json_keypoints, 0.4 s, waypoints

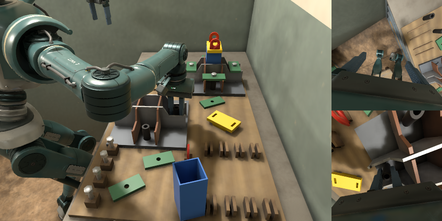R 330 -437 69, 0 -1 -100, -51 86 -1, 22. L 404 102 266, 0 0 -100, 0 -100 0, 110. Base. Camera -110 -890 549, 52 61 -60, 73 -68 -5
{"right": {"points": [330.5, -436.0, 189.2, 340.8, -455.4, 69.4, 319.4, -419.4, 69.1]}, "left": {"points": [403.9, 101.9, 386.3, 404.1, 36.9, 266.3, 403.9, 166.9, 266.2]}, "base": [0.0, 0.0, 0.000]}

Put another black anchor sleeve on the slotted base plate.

{"right": {"points": [330.2, -436.6, 179.8, 336.0, -446.0, 59.9, 325.8, -428.8, 59.7]}, "left": {"points": [403.9, 102.0, 386.3, 404.0, 37.0, 266.3, 403.9, 167.0, 266.3]}}
